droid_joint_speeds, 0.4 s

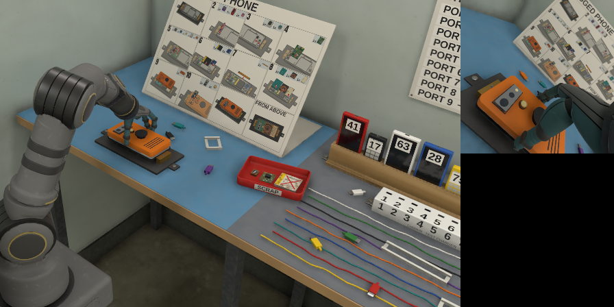R joints 30 20 57 111 -60 31 67, 514 151 49, 3 5 -100, 100 -1 3, 76, tips 13 -5 105, 18 84 106, 4 83 106. Torso joints 404. Base. Camera -326 -687 804, 69 45 -56, 58 -81 7

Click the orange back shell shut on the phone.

[-0.01, 0.00, -0.02, 0.02, -0.02, -0.02, 0.03, 0.25, -0.001, -0.003, 0.000, 0.000, 0.000, 0.000, 0.000, 0.000, 0.000, 0.000, 0.000, 0.000, 0.000]
